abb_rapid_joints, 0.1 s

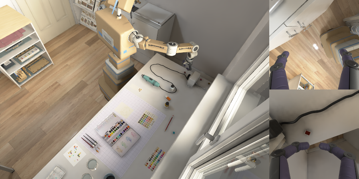R joints 109 66 -117 51 -78 20 -6, 389 -617 68, 13 10 -99, 13 98 12, 21, tips 0 -19 130, 0 19 131. L joints 132 40 -113 112 -83 28 -132, 370 291 192, 0 0 -100, -34 -94 0, 126, tips 0 75 146, 0 -74 147. Torso joints 397. Base. Camera -752 -1182 1406, 36 42 -84, 79 -62 2
T_ROB_R: MoveAbsJ [108.7,66.1,-117.2,51.0,-77.7,20.3,-6.1], vmax, fine, tool0;
T_ROB_R: g_MoveTo 21.1;
T_ROB_R: Set_thumb [0.0,-18.9,129.8];
T_ROB_R: Set_index [0.0,18.9,130.7];
T_ROB_L: MoveAbsJ [131.5,40.0,-112.6,111.8,-82.5,27.6,-132.2], vmax, fine, tool0;
T_ROB_L: g_MoveTo 126.1;
T_ROB_L: Set_thumb [0.0,74.6,146.0];
T_ROB_L: Set_index [0.0,-74.1,146.5];
Set_torso [397.3];
Set_base [0.0,0.0,0.0];

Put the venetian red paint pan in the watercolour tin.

T_ROB_R: MoveAbsJ [107.0,65.5,-115.4,48.4,-78.5,20.8,1.6], vmax, fine, tool0;
T_ROB_R: g_MoveTo 21.9;
T_ROB_R: Set_thumb [0.0,-19.9,129.9];
T_ROB_R: Set_index [0.0,19.0,130.7];
